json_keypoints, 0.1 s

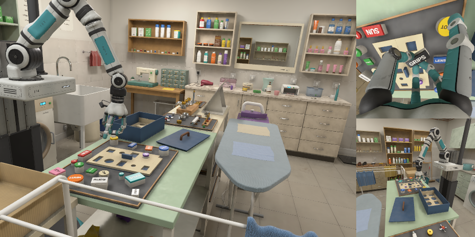R 480 87 111, -5 -10 -99, 90 43 -9, 18, tips 0 -18 145, 94 -30 143, 9 14 145, -9 14 145, -97 -32 141. Base. Camera 1086 -906 519, -27 92 -27, 95 30 7
{"arm": {"points": [486.3, 99.1, 230.3, 462.6, 79.3, 112.8, 496.9, 95.5, 109.3], "thumb": [0.0, -17.9, 145.1], "index": [94.1, -30.5, 143.0], "middle": [8.8, 13.8, 144.9], "ring": [-9.1, 14.0, 145.0], "little": [-97.2, -31.7, 141.0]}, "base": [0.0, 0.0, 0.000]}

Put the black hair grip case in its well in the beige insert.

{"arm": {"points": [488.0, 53.3, 223.9, 467.1, 35.5, 106.6, 489.1, 42.3, 103.9], "thumb": [0.0, -6.1, 137.6], "index": [91.8, -29.5, 144.4], "middle": [5.8, 4.1, 140.0], "ring": [-5.9, 4.3, 140.0], "little": [-92.7, -30.2, 143.7]}}
